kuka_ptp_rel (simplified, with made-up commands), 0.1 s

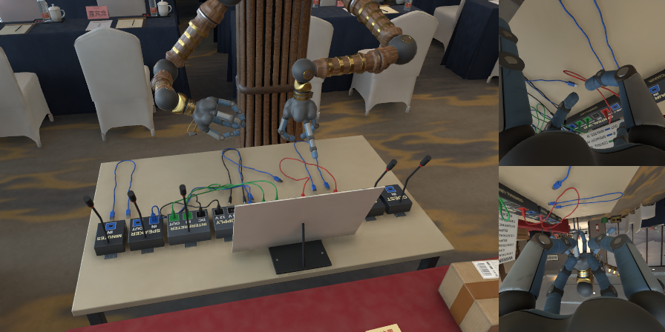R joints 96 42 -89 107 107 -86 -113, 530 -290 224, 10 90 -43, -59 40 70, 38, tips 0 -29 179, 28 0 178, 0 29 179, -29 0 179. L joints 20 71 -95 104 70 -89 3, 571 -61 159, 0 0 -100, -14 99 0, 24, tips 0 21 162, 140 0 163, 0 -22 163, -146 0 158. Torso joints 384. Base. Camera 1771 -491 965, -79 16 -60, 19 98 0

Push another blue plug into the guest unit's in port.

R: PTP_REL {A1 0.02, A2 0.01, A3 0.03, A4 -0.12, A5 0.07, A6 -0.06, A7 -0.11}
L: PTP_REL {A1 -0.13, A2 0.01, A3 0.02, A4 -0.09, A5 0.01, A6 -0.03, A7 0.04}
L: GRIP(23.9)
SET_base({forward 0.0, left 24.1, turn_left -0.02})
